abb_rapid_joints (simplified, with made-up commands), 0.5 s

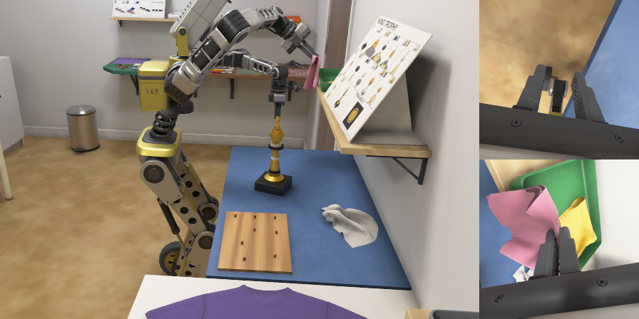R joints 142 21 -113 93 -91 73 -13, 540 -86 454, 76 -10 -64, 64 -8 76, 4. L joints 85 44 -89 101 -94 88 56, 450 185 121, 0 0 -100, -1 -100 0, 33. Torso joints 389. Base. Camera 204 -1715 751, 4 91 -41, 100 -3 2
T_ROB_R: MoveAbsJ [141.6,21.1,-112.8,93.2,-91.2,73.1,-13.3], v10, fine, tool0;
T_ROB_R: g_MoveTo 3.8;
T_ROB_L: MoveAbsJ [84.5,44.3,-89.0,101.1,-94.4,87.8,56.3], v10, fine, tool0;
T_ROB_L: g_MoveTo 33.3;
Set_torso [389.2];
Set_base [0.0,0.0,0.0];

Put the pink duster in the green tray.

T_ROB_R: MoveAbsJ [134.1,17.7,-113.1,79.0,-89.9,71.1,-22.9], v150, fine, tool0;
T_ROB_R: g_MoveTo 6.2;
